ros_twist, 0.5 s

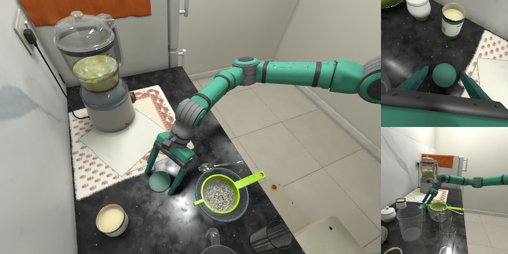R 137 721 20, -24 47 -85, 90 45 0, 104. Camera -131 771 668, 54 -30 -78, -40 -91 7

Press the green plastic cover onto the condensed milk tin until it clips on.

twist: {linear: {x: 0.000, y: 0.001, z: -0.003}, angular: {x: 0.00, y: 0.00, z: 0.00}}
gripper: {position: 0.104}
